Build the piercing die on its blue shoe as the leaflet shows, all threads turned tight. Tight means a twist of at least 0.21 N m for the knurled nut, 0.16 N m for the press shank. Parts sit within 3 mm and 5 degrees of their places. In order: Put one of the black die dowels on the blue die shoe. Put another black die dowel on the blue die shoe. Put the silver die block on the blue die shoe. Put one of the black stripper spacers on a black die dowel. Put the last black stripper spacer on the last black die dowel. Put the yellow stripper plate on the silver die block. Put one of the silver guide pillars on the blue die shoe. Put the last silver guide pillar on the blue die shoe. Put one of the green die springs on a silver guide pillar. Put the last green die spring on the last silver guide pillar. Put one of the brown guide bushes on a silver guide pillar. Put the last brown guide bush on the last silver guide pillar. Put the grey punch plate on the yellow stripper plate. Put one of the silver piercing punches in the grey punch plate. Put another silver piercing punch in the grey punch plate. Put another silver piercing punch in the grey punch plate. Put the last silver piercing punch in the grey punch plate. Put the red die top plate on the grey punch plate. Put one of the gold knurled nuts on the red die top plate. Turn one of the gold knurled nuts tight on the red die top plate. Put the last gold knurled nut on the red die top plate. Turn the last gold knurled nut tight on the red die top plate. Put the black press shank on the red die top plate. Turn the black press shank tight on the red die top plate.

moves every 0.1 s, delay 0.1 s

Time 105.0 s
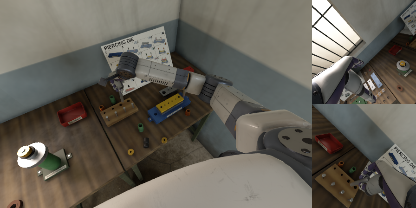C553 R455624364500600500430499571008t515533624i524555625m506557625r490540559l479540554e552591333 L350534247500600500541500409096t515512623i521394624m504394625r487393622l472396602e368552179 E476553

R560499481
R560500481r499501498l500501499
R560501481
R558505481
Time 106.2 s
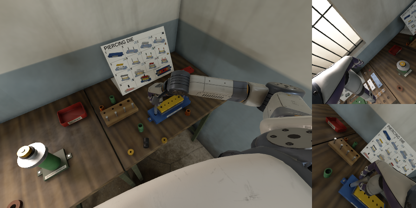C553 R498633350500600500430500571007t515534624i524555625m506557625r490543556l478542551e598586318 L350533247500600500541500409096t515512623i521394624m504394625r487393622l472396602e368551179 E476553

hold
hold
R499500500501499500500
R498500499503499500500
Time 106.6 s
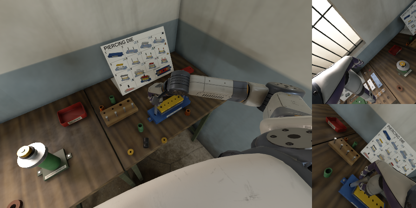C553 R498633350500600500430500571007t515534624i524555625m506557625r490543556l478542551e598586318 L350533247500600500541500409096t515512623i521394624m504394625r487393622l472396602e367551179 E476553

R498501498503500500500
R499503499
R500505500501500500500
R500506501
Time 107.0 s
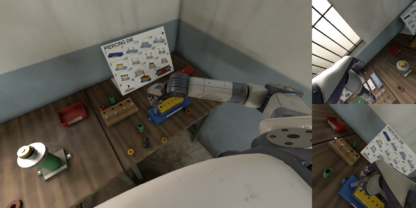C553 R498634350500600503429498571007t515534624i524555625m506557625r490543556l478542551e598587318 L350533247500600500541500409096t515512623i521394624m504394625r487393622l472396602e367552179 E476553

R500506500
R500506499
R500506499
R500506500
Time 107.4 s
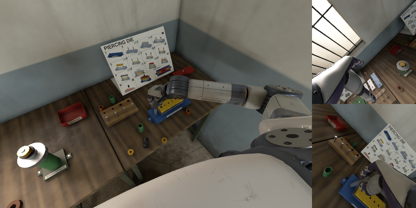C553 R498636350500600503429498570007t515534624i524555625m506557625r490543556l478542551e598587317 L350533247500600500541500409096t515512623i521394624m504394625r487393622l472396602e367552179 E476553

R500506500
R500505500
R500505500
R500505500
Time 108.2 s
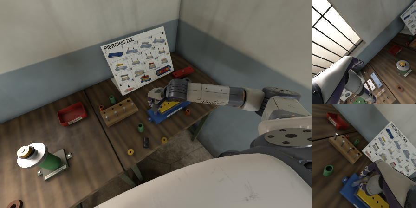C553 R498640350500600503429497570007t515534624i524555625m506557625r490543556l478542551e597589317 L350533247500600500541500409096t515512623i521394624m504394625r487393622l472396602e367552179 E476553

hold
Rt501506498i499497499m500496498
Rt500501500i500499500m500499500
Rt500498500i500502500m500502500
Rt500497500i500504500m500504500
Rt500493500i500511500m500509500r500499501l500499501
Rt500484500i500519500m500518500r500499502
Rt500488500m500514500r500498506l501498505
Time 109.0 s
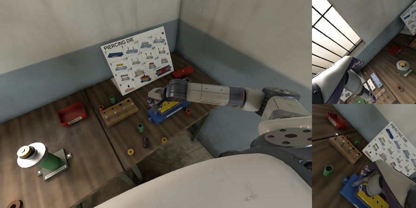C553 R498640350500600503429497570017t515529624i524560625m506562625r490543556l478542551e597589316 L350533247500600500541500409096t515512623i521394624m504394625r487393622l472396602e367552179 E476553

Rr500499504l501499504
hold
Rr500500502l500499504
Rl500499504
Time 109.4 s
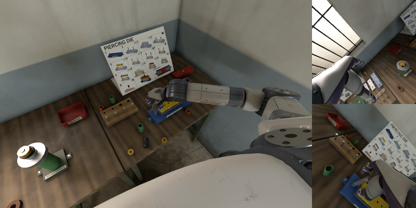C553 R498640350500600503429497570043t514518624i524576625m506576625r490541561l479540555e597589317 L350533247500600500541500409096t515512623i521394624m504394625r487393622l472396602e367552179 E476553

Rr500500502
Rr500500502
R500499500r500500502
R500494500r500500502
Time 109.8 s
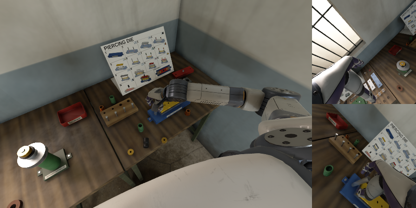C553 R498640350500600503429497570044t514517624i524576625m506576625r490541564l478539559e597589317 L350533247500600500541500409096t515512623i521394624m504394625r487393622l472396602e367552179 E476553

R500482500
R499468499r500499501
R497455497500499500500
R492458491499496500500
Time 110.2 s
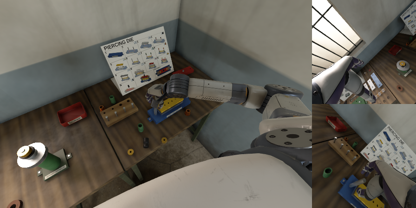C553 R497632350500600503429497570044t514517624i524576625m506576625r490540566l478539559e598587318 L350533247500600500541500409096t515512623i521394624m504394625r487393622l472396602e367552179 E476553

R482482479499490500500
R473511470498485500500
R469530466498483499500e479519504
R471536468498484499500
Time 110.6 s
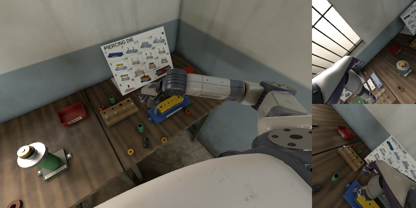C553 R490627342499600502420498560044t514517624i524576625m506576625r490540566l478539559e594587321 L350533247500600500541500409096t515512623i521394624m504394625r487393622l472396602e367552179 E476553

R472537469499485500500
R477536473499488500500
R485532481499492500500
R493525491500496500500
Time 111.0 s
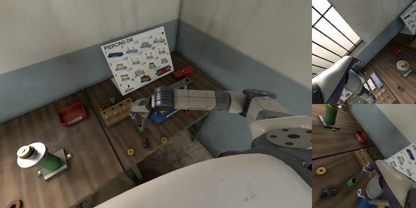C553 R480641330500600500410500544044t514517624i524576625m506576625r490540566l478539559e586595321 L350533247500600500541500409096t515512623i521394624m504394625r487393622l472396602e367551179 E476553

R498514497
hold
R500500500
hold
hold
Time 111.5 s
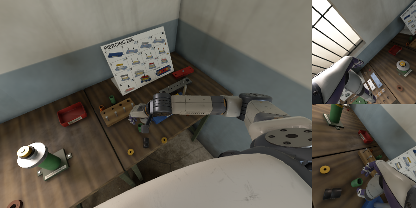C553 R479646329500600500409500542044t514517624i524576625m506576625r490540566l478539559e585598319 L350533247500600500541500409096t515512623i521394624m504394625r487393622l472396602e367552179 E476553

R500506500
R500513500
R500517500
R501516500
R500511500
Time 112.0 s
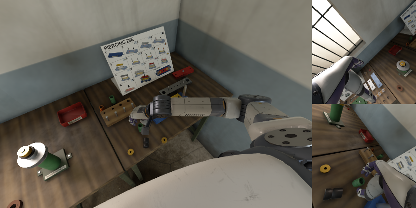C553 R479650329500600500409500542044t514517624i524576625m506576625r490540566l478539559e584600318 L350533247500600500541500409096t515512623i521394624m504394625r487393622l472396602e367552179 E476553

hold
R500501500
hold
hold
Rt501504501i499495500m501495500
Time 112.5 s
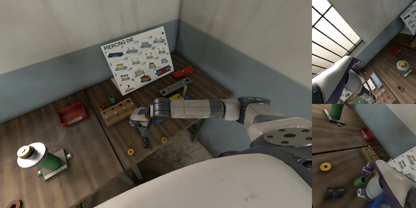C553 R479653329500600500409500542044t514517624i524576625m506576625r490540566l478539559e585601317 L350533247500600500541500409096t515512623i521394624m504394625r487393622l472396602e367552179 E476553

hold
Rt500504500i500495500m500495500
Rt500505500i500496500m500495500
Rt500505500i500496500m500495500
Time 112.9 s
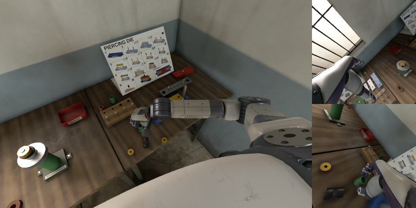C553 R479653329500600500409500542034t515522624i524571625m506571625r490540566l478539559e585601317 L350533247500600500541500409096t515512623i521394624m504394625r487393622l472396602e367552179 E476553

Rt500504500i500496500m500495500
Rt500505500i500496500m500495500
Rt500505500i500496500m500495500
Rt500505500i500496500m500495500
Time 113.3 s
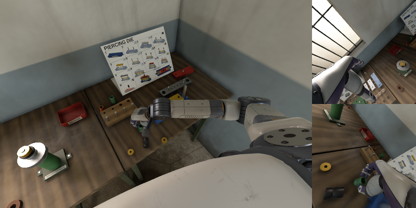C553 R479653329500600500409500542023t515527625i524565625m506565626r490540566l478539559e585601317 L350533247500600500541500409096t515512623i521394624m504394625r487393622l472396602e367552179 E476553

Rt500500499i500495500m500500499
Rt500499499i500495500m500500499
Rt500506499i500499500m500496499
Rt501513498i499499499m500494499r500501498l501501498
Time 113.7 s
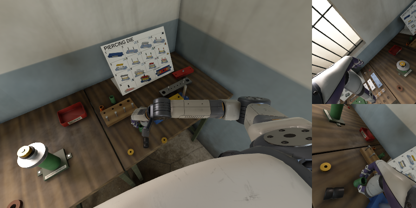C553 R479653329500600500409500542021t515526624i524561626m506564625r490540566l478539559e585601317 L350533247500600500541500409096t515512623i521394624m504394625r487393622l472396602e367552179 E476553

Rt501511498i499500499r500500497
R500495500t500510498i499498499r500500497l501500497
R500481500i500497499m499494498r500500497l500500498
R500464501m499493497r500500497l500500498
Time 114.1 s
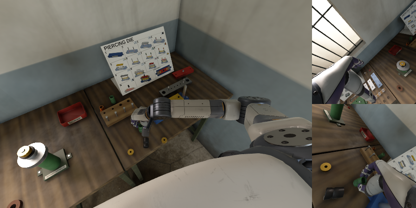C553 R479652329500600500409500542019t516529625i523563625m507564626r490540563l479539556e585600317 L350533247500600500541500409096t515512623i521394624m504394625r487393622l472396602e367552179 E476553

R500449501r500500497l500500498e500480515
R503443503499501500500i499497499r500500497l501501498e501476517
R510442508499504500500t499511497i499496499m500492497l500501498e506473515
R520448516499508500500t500512497r500501498l500501498
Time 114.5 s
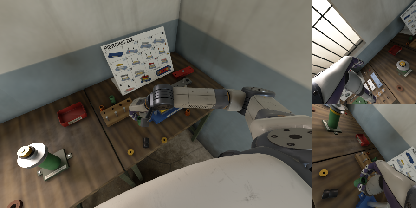C553 R480633330500600500410500543018t516529625i523562625m506564626r490540559l479540554e585594322 L350533247500600500541500409096t515512623i521394624m504394625r487393622l472396602e367552179 E476553

R531460526500513500500r500501498l500501498
R540473533500516500500
R545485537500519500500t499512497r499501499l500501499
R547491539500519500500
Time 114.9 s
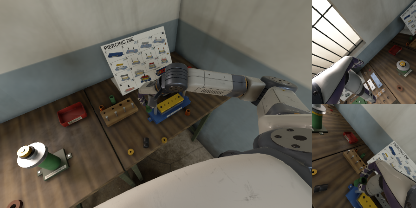C553 R492619340500600500419500558018t516530625i523562625m506564626r490541557l479541552e593584323 L350533247500600500541500409096t515512623i521394624m504394625r487393622l472396602e367551179 E476553

R547495540500520500500
R547495539500520499500r500501499
R548495540500520499500
R548495539500520500500
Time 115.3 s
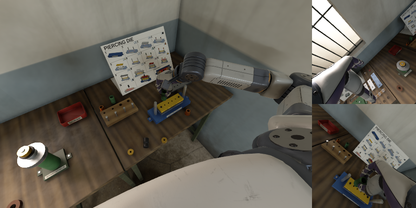C553 R510616355500600500437500578018t515530625i523562625m506564626r490542556l478542551e606575316 L350533247500600500541500409096t515512623i521394624m504394625r487393622l472396602e367551179 E476553

R547495539500520500500
R547495539500520500500
R546495539500519499500
R541499534500517499500
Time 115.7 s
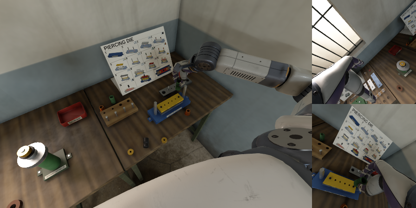C553 R529614370499600499460500592018t515530625i523562625m506564626r490542556l478542551e613568311 L350533247500600500541500409096t515512623i521394624m504394625r487393622l472396602e367551179 E476553

R529508524501512499500
R517514514501507500500
R507511505
hold
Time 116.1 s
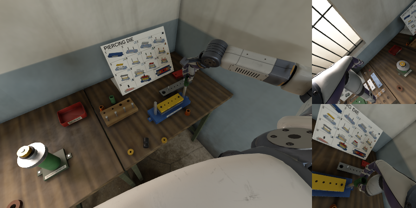C553 R539617379500600500473500596018t515530625i523562625m506564626r490542556l478542551e615566309 L350533247500600500541500409096t515512623i521394624m504394625r487393622l472396602e367551179 E476553

hold
Rm500491496
hold
R500500501e500497501
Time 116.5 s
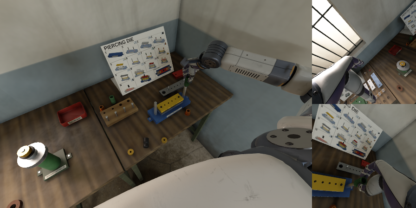C553 R539618379500600500474500596018t515530625i523562625m506564626r490542556l478542551e615566309 L350533247500600500541500409096t515512623i521394624m504394625r487393622l472396602e367551179 E476553

R499500501501500500500
R498501502502501500500
R498504501
R499506500
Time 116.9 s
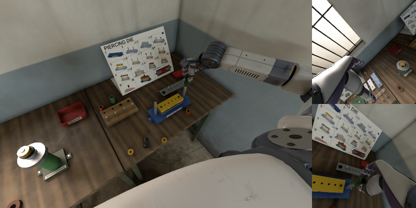C553 R539618379500600502474498597018t515529625i523562625m506563626r490542556l478542551e615566309 L350533247500600500541500409096t515512623i521394624m504394625r487393622l472396602e367551179 E476553

R500506500
R500506500
R500507500
hold
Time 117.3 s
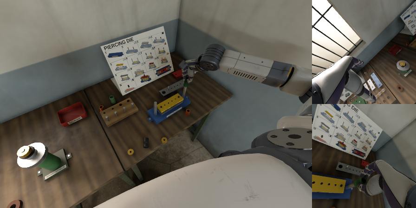C553 R539620380500600502474498597018t515529625i523562625m506563626r490542556l478542551e615567309 L350533247500600500541500409096t515512623i521394624m504394625r487393622l472396602e367551179 E476553

R500499500
hold
hold
hold
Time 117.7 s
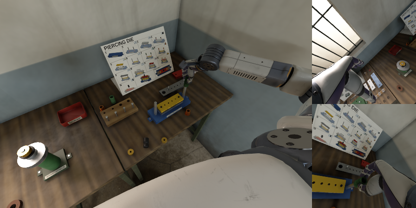C553 R539620380500600502474498597018t515529625i523562625m506563626r490542556l478542551e615567309 L350533247500600500541500409096t515512623i521394624m504394625r487393622l472396602e367551179 E476553

hold
R500499499
hold
hold
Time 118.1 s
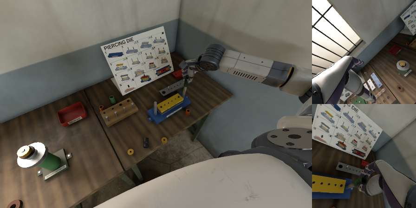C553 R539620379500600502474498597018t515529625i523562625m506563626r490542556l478542551e615567309 L350533247500600500541500409096t515512623i521394624m504394625r487393622l472396602e367551179 E476553

R500498499
R500497499501500500500
R500496498503500501500
R500498498504499502500
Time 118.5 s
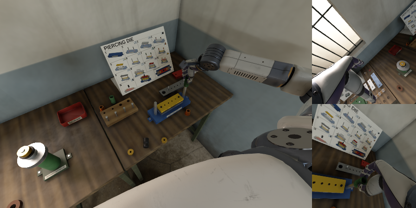C553 R538619379500600503474497597018t515529625i523562625m506563626r490542556l478542551e615567309 L350533247500600500541500409096t515512623i521394624m504394625r487393622l472396602e367551179 E476553

hold
R500500499t499512496i500498499
hold
hold
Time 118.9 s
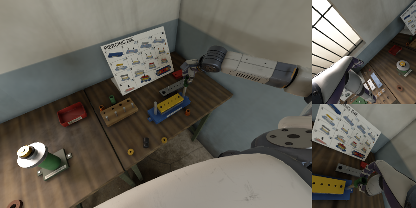C553 R538619379498600506473494596018t515529625i524562625m506563626r490542556l478542551e616565308 L350533247500600500541500409096t515512623i521394624m504394625r487393622l472396602e367551179 E476553

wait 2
R500500500
R500502500
R500504500
R500506500
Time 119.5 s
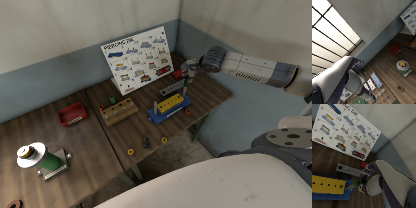C553 R538620379498600506473494596018t515529624i524562625m506563626r490542556l478542551e616565308 L350533247500600500541500409096t515512623i521394624m504394625r487393622l472396602e367551179 E476553

R500506500
R500505500
hold
hold
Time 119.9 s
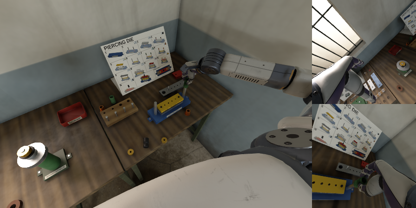C553 R539622379498600505473494596018t515529624i524562625m506563625r490542556l478542551e616566308 L350533247500600500541500409096t515512623i521394624m504394625r487393622l472396602e367551179 E476553

hold
R500509500
R500519500
R500529499500501500500
R500533500
